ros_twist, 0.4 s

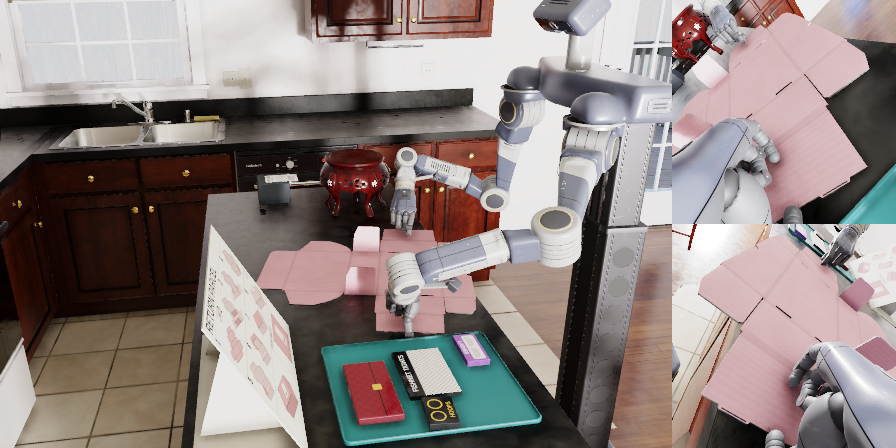R 393 -240 0, 2 7 -100, 20 98 8, 31, tips 16 14 108, 16 77 107, 6 44 74, -10 40 66, -21 39 60. L 495 293 0, -2 -8 -100, 19 98 -8, 31, tips 17 -14 107, 16 -77 107, 6 -43 74, -10 -40 66, -21 -39 60. Base. Camera 758 1514 750, -8 -93 -37, -100 9 -2

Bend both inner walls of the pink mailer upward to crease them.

right_twist: {linear: {x: 0.002, y: 0.008, z: 0.045}, angular: {x: 0.00, y: 0.00, z: 0.00}}
right_gripper: {position: 0.017}
right_thumb: {thumb_x: 0.001, thumb_y: 0.004, thumb_z: -0.003}
right_index: {index_x: 0.000, index_y: 0.000, index_z: 0.000}
right_middle: {middle_x: 0.000, middle_y: 0.000, middle_z: 0.000}
right_ring: {ring_x: 0.000, ring_y: 0.000, ring_z: 0.000}
right_little: {little_x: 0.000, little_y: 0.000, little_z: 0.000}
left_twist: {linear: {x: -0.002, y: -0.007, z: 0.045}, angular: {x: 0.00, y: 0.00, z: 0.00}}
left_gripper: {position: 0.017}
left_thumb: {thumb_x: 0.002, thumb_y: -0.004, thumb_z: -0.001}
left_index: {index_x: 0.000, index_y: 0.000, index_z: 0.000}
left_middle: {middle_x: 0.000, middle_y: 0.000, middle_z: 0.000}
left_ring: {ring_x: 0.000, ring_y: 0.000, ring_z: 0.000}
left_little: {little_x: 0.000, little_y: 0.000, little_z: 0.000}
cmd_vel: {linear: {x: 0.000, y: 0.000}, angular: {z: 0.000}}
